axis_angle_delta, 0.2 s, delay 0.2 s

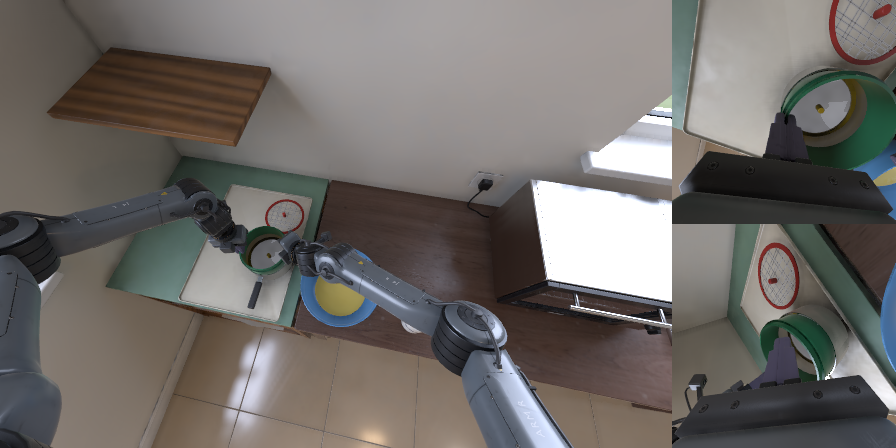R 487 254 147, 37 61 -71, -36 -60 -71, 0. L 439 395 117, 1 0 -100, 33 -95 0, 3. Base. Camera 221 16 908, 43 12 -89, 26 -97 0

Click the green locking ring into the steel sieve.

right position: 0.0 0.0 -4.5; rotation: 0.43 0.44 -0.79 0.1; gripper: 0.0
left position: 0.0 0.0 -3.2; rotation: -0.56 -0.77 -0.29 0.1; gripper: 0.0
base: 0.0 0.0 0.0
